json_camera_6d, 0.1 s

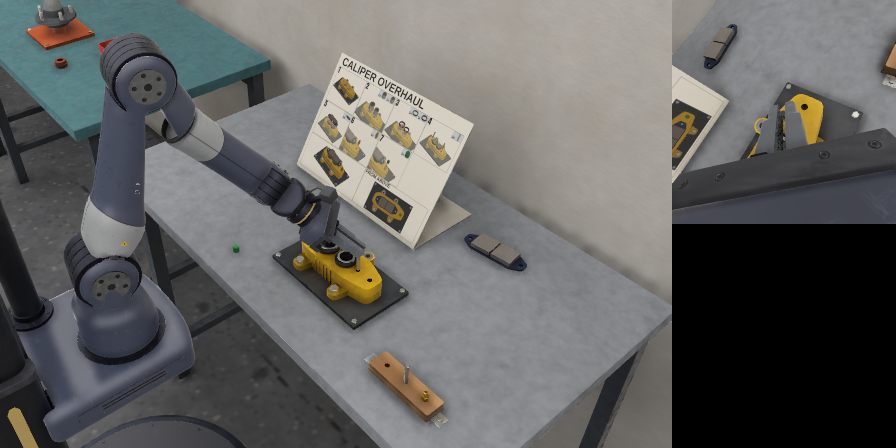R 43 48 1387, 76 56 34, -14 65 -75, 6. Base. Camera 1043, 0 -76 -64
{"arm": {"position": [0.043, 0.048, 1.387], "rotation": [0.638, -0.518, -0.570, -0.140, 0.650, -0.747], "gripper": 0.006}, "base": [0.000, 0.000, 0.000]}

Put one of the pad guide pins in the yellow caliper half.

{"arm": {"position": [0.043, 0.053, 1.390], "rotation": [0.638, -0.517, -0.570, -0.140, 0.650, -0.747], "gripper": 0.000}, "base": [0.000, 0.000, 0.000]}
